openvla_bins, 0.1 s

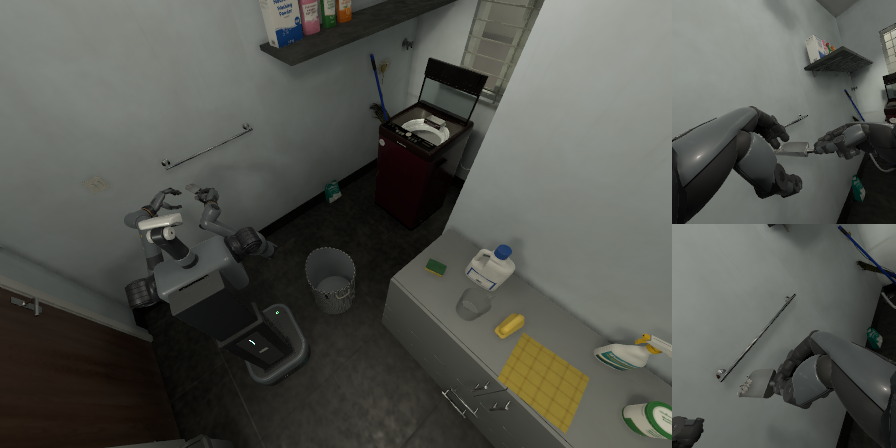R -748 -173 1436, -86 -16 48, 44 -69 57, 0, tips 17 37 123, 23 46 120, 6 57 124, -14 42 56. L -834 -128 1359, 48 -4 88, 11 99 -2, 53, tips 17 -12 124, 27 -82 125, 6 -81 125, -16 -82 121. Base. Camera 1301, -8 -60 -79

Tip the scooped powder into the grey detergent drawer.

128 128 128 128 128 128 0 128 128 128 128 128 128 128 128 128 128 128 128 128 128 128 128 128 128 142 128 128 128 128 128 128 128 128 128 128 128 128 132 128 126
